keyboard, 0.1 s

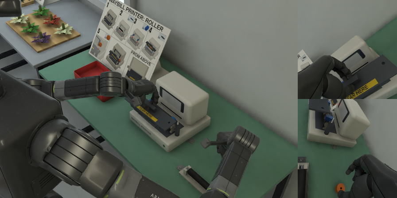R 239 980 808, -2 100 1, -4 -1 100, 27, tips 15 18 125, 15 75 125, 6 43 74, -10 40 66, -21 39 59. L 0 903 985, 18 97 15, -75 24 -62, 9, tips 16 -33 124, 23 -58 125, 7 -57 125, -10 -40 60, -21 -40 54. Base. Camera 1052, 0 66 75, 100 1 0

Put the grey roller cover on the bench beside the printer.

R> a4 r5 e4 j1 L> a14 f12 s10 k1 j1 x9
